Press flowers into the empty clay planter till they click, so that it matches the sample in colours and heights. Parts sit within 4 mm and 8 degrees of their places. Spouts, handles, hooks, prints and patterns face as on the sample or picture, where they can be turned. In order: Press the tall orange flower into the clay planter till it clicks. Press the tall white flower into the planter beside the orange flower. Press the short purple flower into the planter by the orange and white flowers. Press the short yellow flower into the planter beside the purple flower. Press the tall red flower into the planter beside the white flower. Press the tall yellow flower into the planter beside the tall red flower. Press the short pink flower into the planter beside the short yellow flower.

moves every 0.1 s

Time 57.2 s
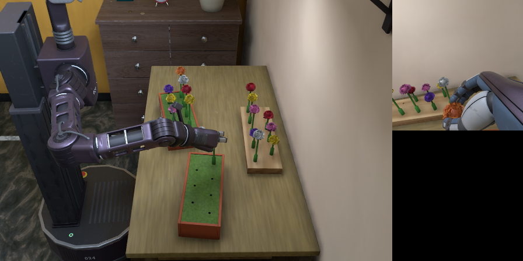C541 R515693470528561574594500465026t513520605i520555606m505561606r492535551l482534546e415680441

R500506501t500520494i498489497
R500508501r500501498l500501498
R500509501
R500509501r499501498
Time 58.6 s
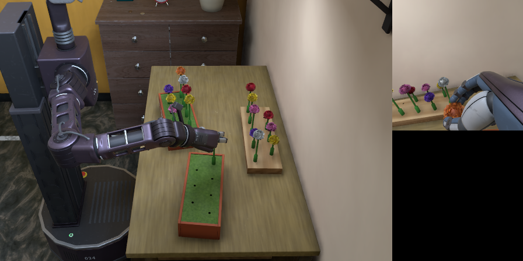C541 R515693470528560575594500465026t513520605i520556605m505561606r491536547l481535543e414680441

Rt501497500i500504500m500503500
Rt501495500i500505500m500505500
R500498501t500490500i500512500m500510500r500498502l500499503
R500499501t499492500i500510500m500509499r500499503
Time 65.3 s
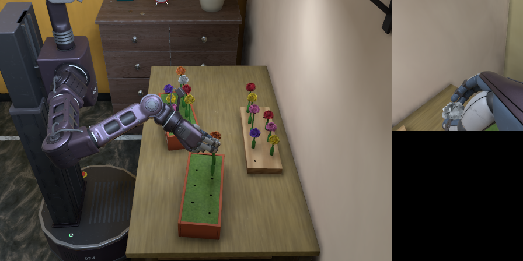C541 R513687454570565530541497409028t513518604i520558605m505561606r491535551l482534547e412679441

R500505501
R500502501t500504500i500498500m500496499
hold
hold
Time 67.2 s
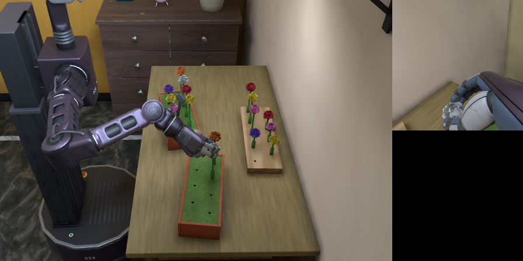C541 R513692455570565530541498409026t514520604i520556605m506560605r492535550l482535545e411681441

R500506500r500501498l500500498
R500506500
R500505500r500501498l500501499
R499506501
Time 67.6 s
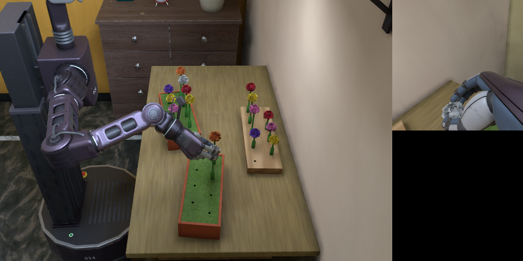C541 R513694454570564530541498409026t515519604i520557605m506560605r492536548l482535543e410681440

R500507501t500516496m499490497
R500509501t499518495i499493498
R501510500t499520494i499491497m499489496
R501500501500500500500t498519495
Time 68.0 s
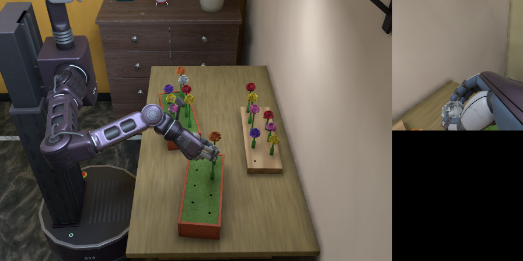C541 R513695455571564530541497409026t516520604i521557605m505560605r492536547l482535543e410682440

R501500500501500501500
Ri498491498
R500501501500500501500
hold
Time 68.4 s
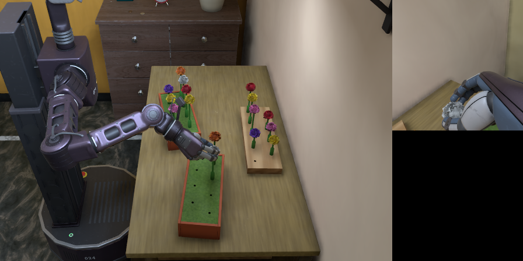C541 R513694454570564531542498409026t515520604i520557605m505560605r492536547l482535543e410682440

hold
R500499502500501501500
R500497502t499514496i499494498m500491497
R500497502500500501500t500505499i500498499m500497499
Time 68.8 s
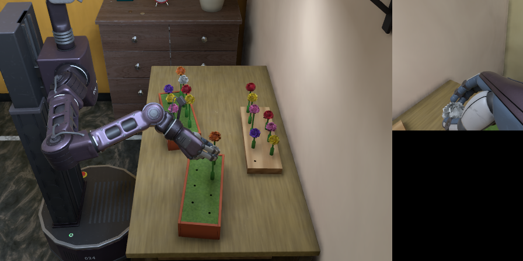C541 R513694454570565530541499409026t514520604i520556605m505560605r492536547l482535543e410681440

R500497501t501499500i500501500m500501500
Rt501497500i500504500m500503500
Rt501495500i500505500m500505500
Rt499492500i500510500m500508500r500498503l501498502
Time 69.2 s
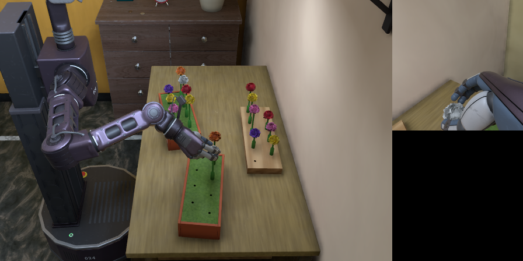C541 R513693454570565531541499409034t515516604i520561605m505564605r492536547l482535543e411681441

Rt499494500r500499503l500499502
Rt498496500m500502500r500498506l500498505
Rt499499500r500500504l500499503
Rr500500502
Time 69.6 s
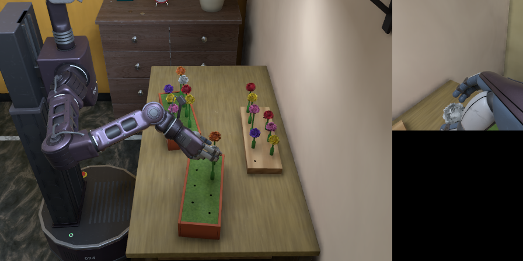C541 R513693454570565531541499409044t513511604i520567605m505568605r492534552l482533547e411681441

Rr500500502l500500501
R499499501l500500501
R500497502
R501489503r500500502l501500501
R504481506l501500501
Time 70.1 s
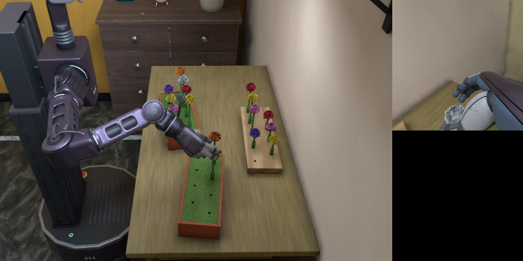C541 R513692455570565531541499409044t513511604i520568605m505568605r492534554l482533548e411681441

R513479517499497499500l501500501
R524484530498493499500r500499501l500500501
R532492540497490499500l500500501
R535498543497488498500
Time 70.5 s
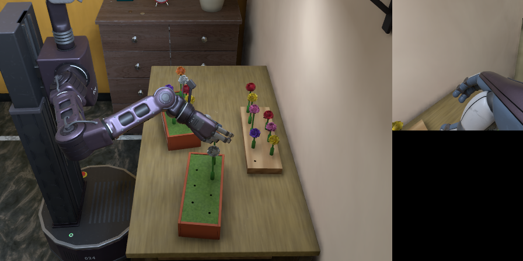C541 R522685465568565535548496413044t513511604i520568605m505568605r492534556l482533550e420675444

R535504543497486497500
R534509542497485497500e531491516
R534514540496485497500e530493517
R533519539496486497500e530497518
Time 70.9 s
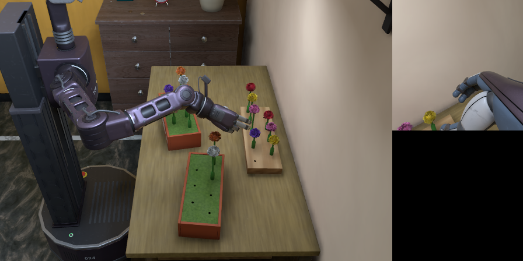C541 R537690483561565545566490426044t513511604i520568605m505568605r492533556l482533550e433671450

R531526535497487498500
R528530532497488498500
R524530527498490498500
R519527522498493498500
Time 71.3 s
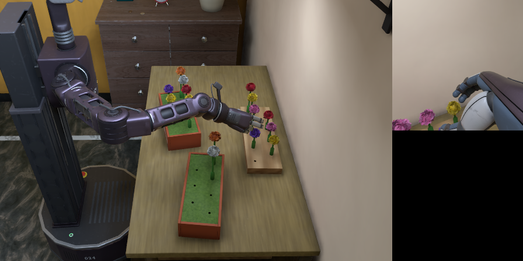C541 R548701496555565552577486437044t513511604i520568605m505567605r492533556l482533550e444673457

R513521516
R509515511500499500500
R504508506
hold
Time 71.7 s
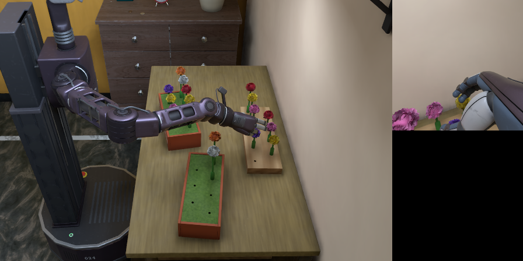C541 R552707499554565553578486439044t513511604i520568605m505567605r492533556l482533550e449676461

hold
hold
hold
R499508501499499499500
R498516501499499498500
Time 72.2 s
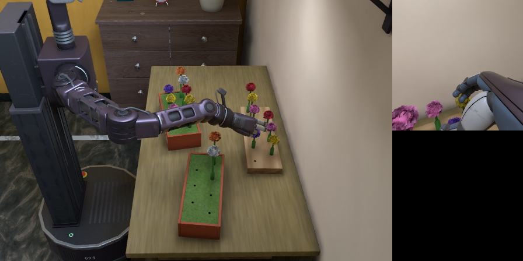C541 R552709499554565553578485439044t513511604i520568605m505567605r492533556l482533550e449677461

R498520500
R498516501t500505500i500495500m500495500
R499511501
R499506501
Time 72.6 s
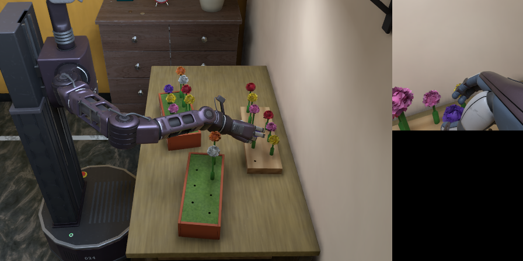C541 R552715499555564553578484439036t513515604i520564605m505563605r492533556l482533550e449681461

R499503501t500504500r500500499
Rt499501500
Rt500503499i500498500m500498499l500500499
Rt500504499m500497499r500500498l500500498
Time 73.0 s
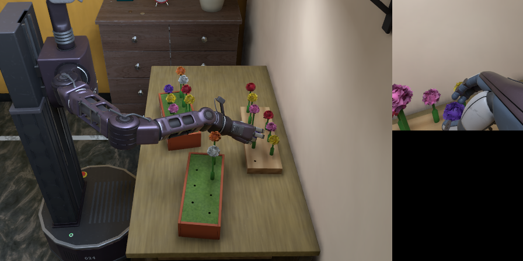C541 R552716499555564553578484439033t513517604i520562605m505562605r492533555l482533549e449682461

hold
R499498501i500499500r500500498l500500498
R499495501i500499500r500500498
R499490501m500497500l500501498
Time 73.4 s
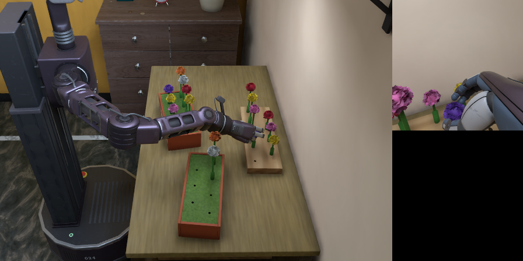C541 R552715499555565553578484439031t513518604i520560605m505562605r492533553l482533547e449681461

R499484500r500501498
R499480501e499487500
R499476501i500499500e498484500
R499476502
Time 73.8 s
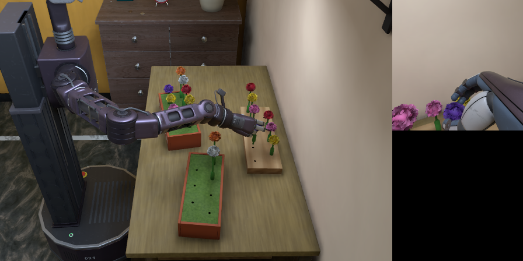C541 R552707499555564553578484439030t513518604i520560605m505561605r492534551l482534546e449677461

R499484501m500497499
R499493501t499503500
hold
hold
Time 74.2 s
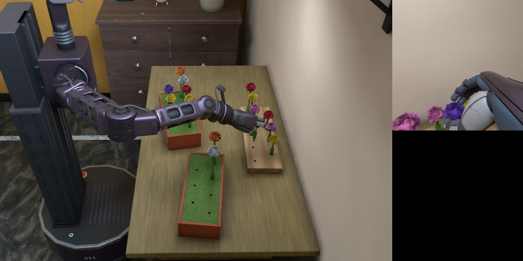C541 R552704499555565553578484439029t513518604i520559605m505561605r492534551l482534546e449675461

R497488500
R492476498t500504500i500499500
R480466494500502499500m500497500
R467463489500504499500
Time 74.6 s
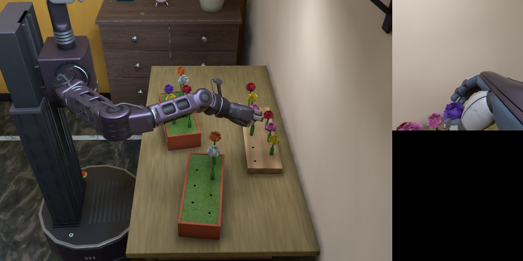C541 R548697498556564553577484439029t513519604i520559605m505561605r492534551l482534546e445672459

R457464484500505499500i500499500m500495499
R452466482499505500500
R451469482499506500500
R451470482499507500500
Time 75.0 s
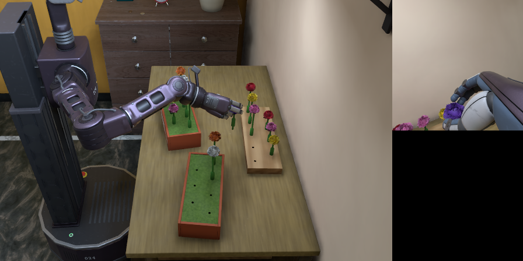C541 R528682490561564547571482432028t513519605i520558605m505560605r492534551l482534546e431670449

R451470481500508499500t500505499i500499500
R451472478500508499500
R453475472499508500500
R458483466499507500500
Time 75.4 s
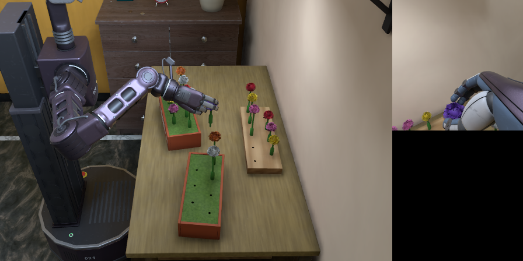C541 R510671480566564539563481425027t513519604i520557605m505560605r492534551l482534546e418674443

R469500461499507500500
R480520461500507500500
R489540471500507500500
R493551483499506499500
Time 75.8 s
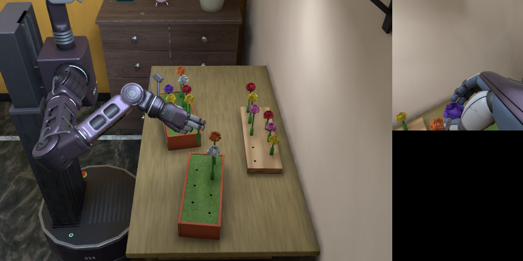C541 R502681466570563533556480419027t513519604i520557605m505560605r492534551l482534546e405683440

R495551493499505499500
R496545497
R498535499500502500500e491511501
R499525500e494510500
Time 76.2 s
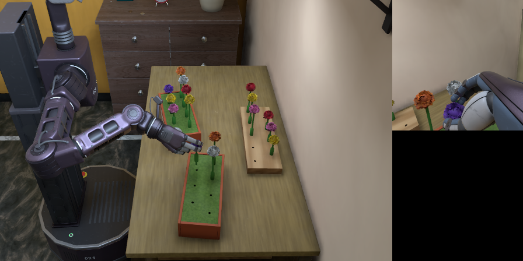C541 R501697464572563530552479417027t513519604i520557605m505560605r492534551l482534546e399688439

R500515501
R500509501
R500505501
hold
